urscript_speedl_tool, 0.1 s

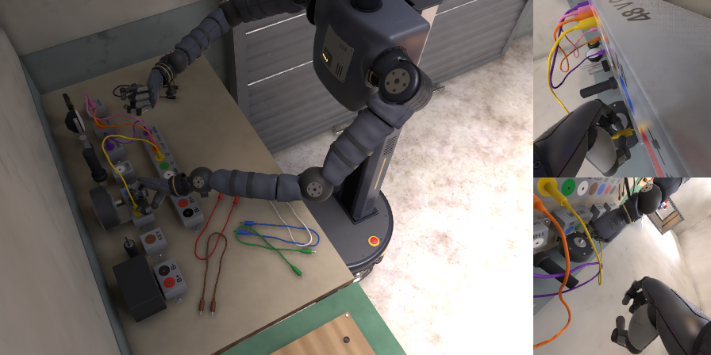R -405 956 919, -90 -13 -42, 42 0 -91, 11, tips 17 29 106, 18 66 108, 6 43 74, -10 40 66, -21 39 60. L -379 1150 692, -68 37 -63, 69 5 -72, 1, tips 17 -34 106, 19 -56 108, 7 -45 63, -10 -43 56, -22 -42 51. Base. Camera 1214, 0 82 57, 100 0 0

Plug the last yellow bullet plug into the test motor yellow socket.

speedl(in_tool([0.000, 0.000, 0.000, 0.00, 0.00, 0.00]), a=5) # right
rq_move(227) # right
set_thumb([0.000, 0.000, 0.000]) # right
set_index([0.000, 0.000, 0.000]) # right
set_middle([0.000, 0.000, 0.000]) # right
set_ring([0.000, 0.000, 0.000]) # right
set_little([0.000, 0.000, 0.000]) # right
speedl(in_tool([0.019, 0.017, 0.011, 0.00, 0.00, 0.00]), a=5) # left
rq_move(255) # left
set_thumb([0.020, -0.100, -0.080]) # left
set_index([0.020, 0.080, -0.090]) # left
set_middle([0.000, 0.002, 0.014]) # left
set_ring([0.000, 0.000, 0.000]) # left
set_little([0.000, 0.000, 0.000]) # left
set_base([0.000, 0.000, 0.00])
